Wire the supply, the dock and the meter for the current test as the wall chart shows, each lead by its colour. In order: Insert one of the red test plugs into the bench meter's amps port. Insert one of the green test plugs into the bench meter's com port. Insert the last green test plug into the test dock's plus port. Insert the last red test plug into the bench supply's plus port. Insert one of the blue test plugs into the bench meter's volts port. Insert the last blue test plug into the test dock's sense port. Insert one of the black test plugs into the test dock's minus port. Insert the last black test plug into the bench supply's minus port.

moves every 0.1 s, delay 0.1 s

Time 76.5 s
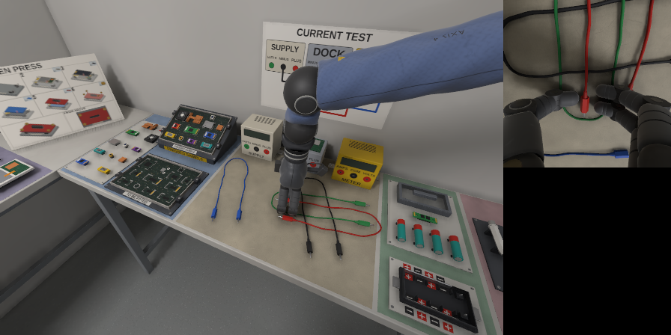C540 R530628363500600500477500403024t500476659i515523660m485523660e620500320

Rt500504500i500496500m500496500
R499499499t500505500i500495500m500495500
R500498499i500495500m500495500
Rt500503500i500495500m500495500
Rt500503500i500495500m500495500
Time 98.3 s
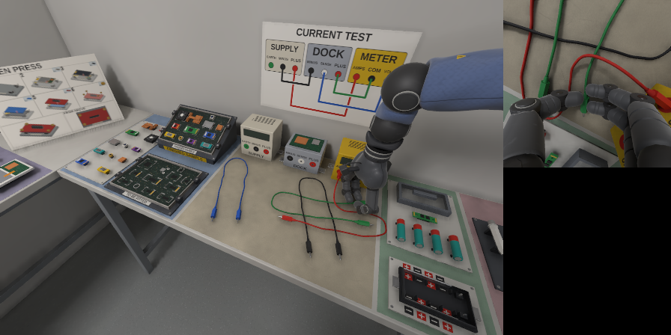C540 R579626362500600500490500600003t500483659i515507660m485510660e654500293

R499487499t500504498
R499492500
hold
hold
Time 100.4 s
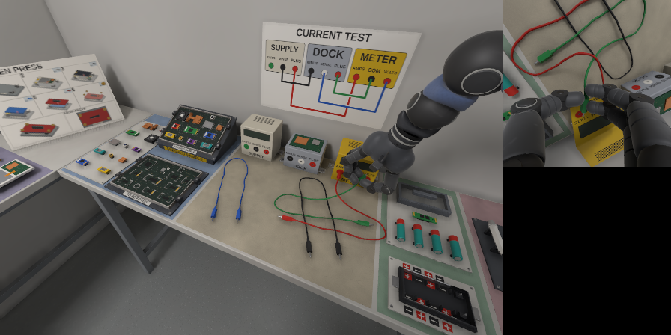C540 R577608366481595526428469562001t500484659i515506661m485510661e668496271

R499515506508475508500t500513492i500490493m500488493
R499517505507481508500
R500516505505487506500t500514492i500489493m500487493
R500511504503493504500
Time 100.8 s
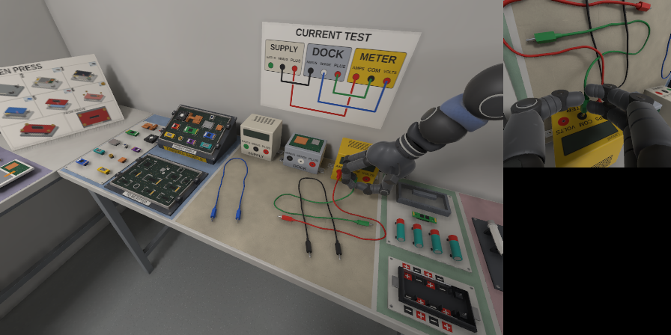C540 R577615369464589527417456535001t500484659i515505660m485510661e676509266

R500506503t500515491m500486492
R500502501
R499500500t500516490i500488492m500485491
hold
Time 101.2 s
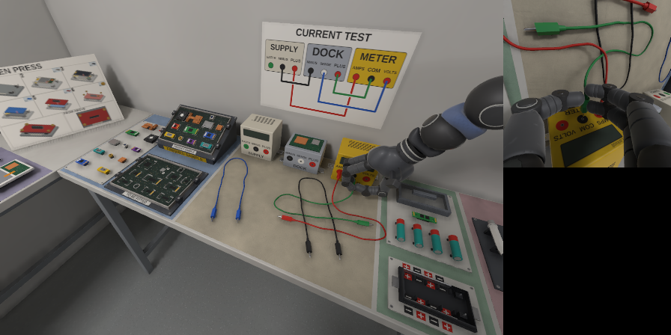C540 R577617370462588527417454533001t500484659i515505660m485510661e677512266

hold
Rt500517489i500487492m500484491
hold
Rt500518488i500487491m500483490
hold
R499499500t500519488i500486491m500482490
R500500502e500499500
R501501505t500520487i500485490m500481489
R501500505501500499500
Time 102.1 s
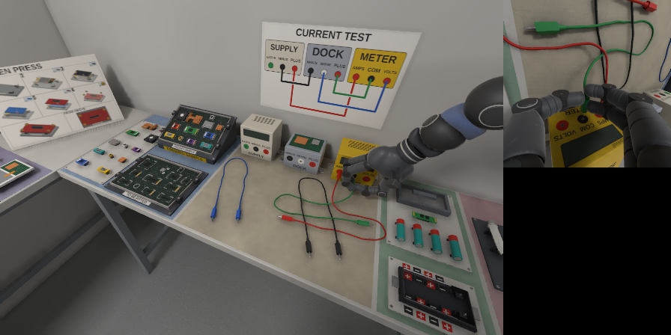C540 R577617371462588527417454533000t500485659i515505660m485510662e676511266

R500500504t500521486i500484489m500480488
R499501503
R499501503
R499502504
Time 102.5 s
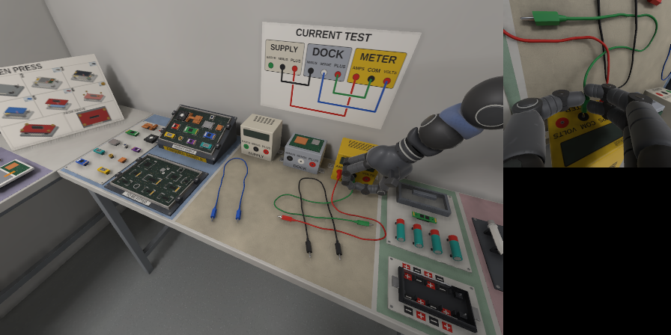C540 R578618373462588528417454532000t500485659i515504660m485510662e676512267

R498502504
R499500503
R500498503
R501498503
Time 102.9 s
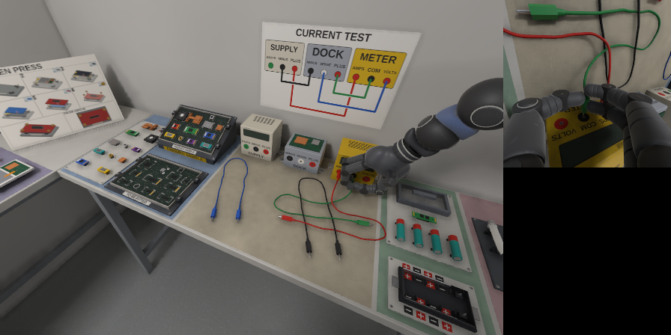C540 R578619374462588528417454532000t500485659i515504660m485510662e676512268

R500499503
R500498502
R500498502
hold
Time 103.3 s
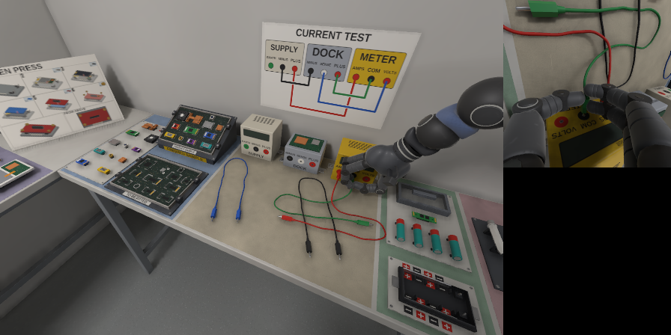C540 R578619374462588528417454532000t500485659i515504660m485510662e676512268

hold
hold
R501499504t500523484i500483488m500478487
R502499506
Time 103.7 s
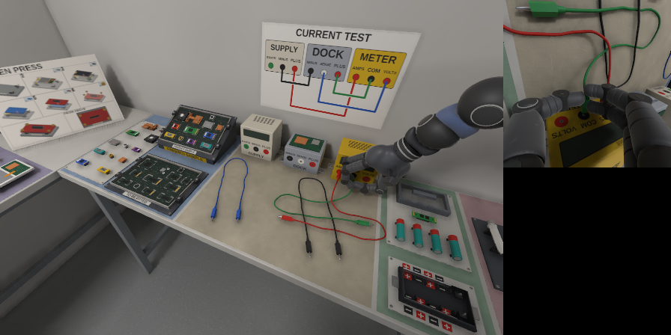C540 R578619375462588528417454532000t500485659i515504660m485510662e676512269

R502498507m500478486
R502498507i500482487
R503499509
R504499511
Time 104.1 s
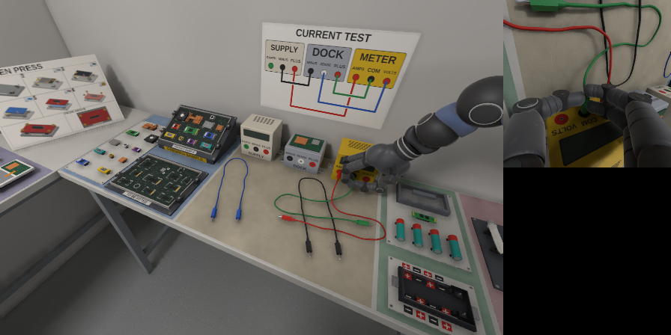C540 R579619377462588528417454532000t500485659i515504660m485510662e676513270

R504499510
R504499510500501500500
hold
R504499510
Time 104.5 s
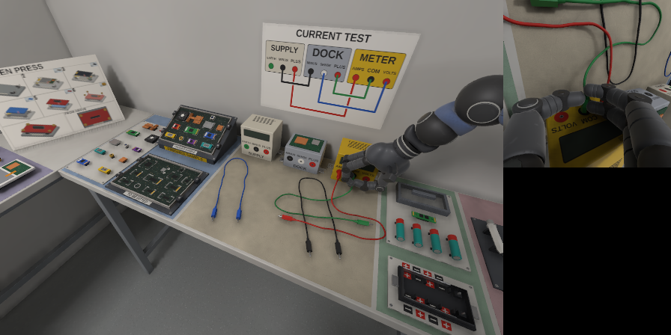C540 R580619378462588527417454533000t500485659i515504660m485510661e676513271

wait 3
R502499506
R501499503e501500498
R500499501e501498497
R499499500
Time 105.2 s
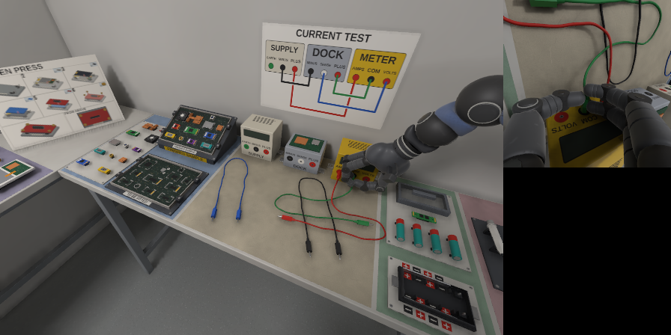C540 R579619377462588528417454533000t500485659i515504660m485510661e675512270

R499499500
R499499500
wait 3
Rt500521485i500486489m500481488
Rt500509493i500499495m500493494
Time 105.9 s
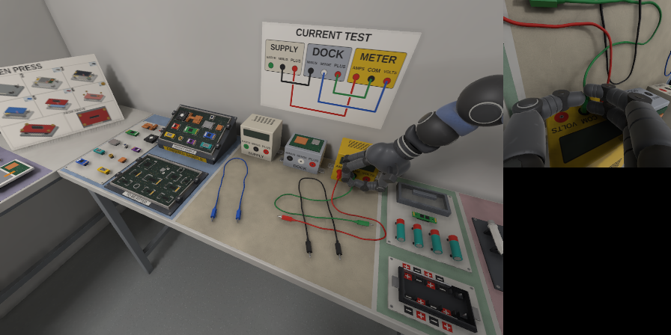C540 R579619376462588528417454533000t500485659i515504660m485510661e675512269

Rt500496500i500513499m500507498
Rt500491500i500516500m500512499
Rt500489500i500517500m500513499
Rt500493500i500510501m500508501
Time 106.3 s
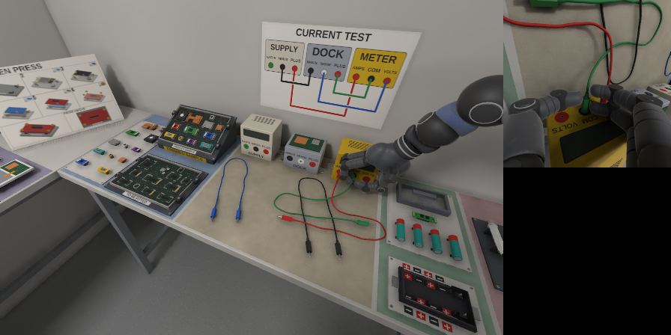C540 R579619376462588528417454533015t500480659i515517660m485518660e675512269

Ri500504500m500503500
Rt500501500
Rt500501500i500499500
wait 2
R498495498
R497491496
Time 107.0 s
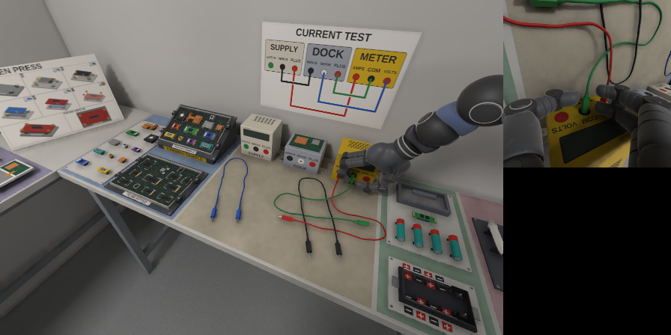C540 R579618376462588528417454533024t500476659i515522660m485523660e675512269

R497484494500503497500
R497479492499508494500
R495477489499515490500e486470505
R493479484499521488500e480463510
